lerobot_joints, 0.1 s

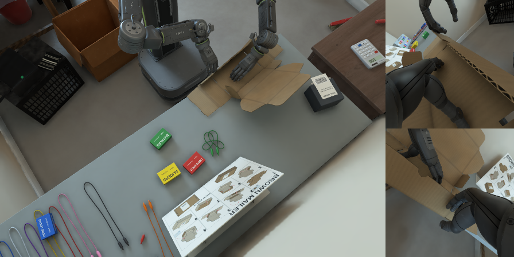R joints 99 37 -114 124 45 -73 100, 477 -92 834, 1 0 -100, 100 -2 1, 31, tips 13 18 104, 18 60 105, 3 63 105, -10 61 102, -23 63 91. L joints 64 24 -70 69 95 -66 -54, 566 40 778, 0 -1 -100, -2 100 -1, 81, tips 13 31 89, 17 -110 89, 3 -111 90, -11 -111 87, -26 -105 69. Torso joints 623. Base. Camera 981 -598 1939, -26 21 -94, 60 80 1
{"right_j1.pos": 98.6, "right_j2.pos": 37.0, "right_j3.pos": -114.4, "right_j4.pos": 124.1, "right_j5.pos": 44.9, "right_j6.pos": -73.0, "right_j7.pos": 100.5, "right_grip.pos": 38, "right_thumb_x.pos": 12.8, "right_thumb_y.pos": 18.1, "right_thumb_z.pos": 104.0, "right_index_x.pos": 17.7, "right_index_y.pos": 60.5, "right_index_z.pos": 105.2, "right_middle_x.pos": 3.2, "right_middle_y.pos": 62.5, "right_middle_z.pos": 104.8, "right_ring_x.pos": -10.2, "right_ring_y.pos": 61.2, "right_ring_z.pos": 102.5, "right_little_x.pos": -23.2, "right_little_y.pos": 62.6, "right_little_z.pos": 91.5, "left_j1.pos": 64.4, "left_j2.pos": 24.0, "left_j3.pos": -69.6, "left_j4.pos": 69.1, "left_j5.pos": 94.8, "left_j6.pos": -65.5, "left_j7.pos": -54.3, "left_grip.pos": 100, "left_thumb_x.pos": 12.6, "left_thumb_y.pos": 31.3, "left_thumb_z.pos": 88.8, "left_index_x.pos": 17.4, "left_index_y.pos": -109.6, "left_index_z.pos": 89.5, "left_middle_x.pos": 3.4, "left_middle_y.pos": -111.2, "left_middle_z.pos": 90.4, "left_ring_x.pos": -10.7, "left_ring_y.pos": -111.0, "left_ring_z.pos": 87.4, "left_little_x.pos": -26.3, "left_little_y.pos": -105.4, "left_little_z.pos": 69.2, "t1.pos": 623.3, "forward.pos": 0.0, "left.pos": 0.0, "turn_left.pos": 0.0}

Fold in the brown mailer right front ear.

{"right_j1.pos": 100.1, "right_j2.pos": 41.5, "right_j3.pos": -116.3, "right_j4.pos": 125.7, "right_j5.pos": 45.3, "right_j6.pos": -72.8, "right_j7.pos": 100.9, "right_grip.pos": 48, "right_thumb_x.pos": 12.8, "right_thumb_y.pos": 14.1, "right_thumb_z.pos": 104.0, "right_index_x.pos": 17.7, "right_index_y.pos": 64.5, "right_index_z.pos": 105.2, "right_middle_x.pos": 3.2, "right_middle_y.pos": 69.5, "right_middle_z.pos": 104.8, "right_ring_x.pos": -10.2, "right_ring_y.pos": 65.2, "right_ring_z.pos": 102.5, "right_little_x.pos": -23.2, "right_little_y.pos": 66.6, "right_little_z.pos": 91.5, "left_j1.pos": 64.3, "left_j2.pos": 23.5, "left_j3.pos": -70.0, "left_j4.pos": 68.4, "left_j5.pos": 94.5, "left_j6.pos": -65.7, "left_j7.pos": -54.7, "left_grip.pos": 100, "left_thumb_x.pos": 12.0, "left_thumb_y.pos": 30.3, "left_thumb_z.pos": 89.7, "left_index_x.pos": 17.9, "left_index_y.pos": -110.4, "left_index_z.pos": 89.8, "left_middle_x.pos": 4.5, "left_middle_y.pos": -105.3, "left_middle_z.pos": 94.3, "left_ring_x.pos": -10.6, "left_ring_y.pos": -110.6, "left_ring_z.pos": 87.2, "left_little_x.pos": -26.3, "left_little_y.pos": -105.4, "left_little_z.pos": 69.2, "t1.pos": 624.6, "forward.pos": 0.0, "left.pos": 0.0, "turn_left.pos": 0.0}
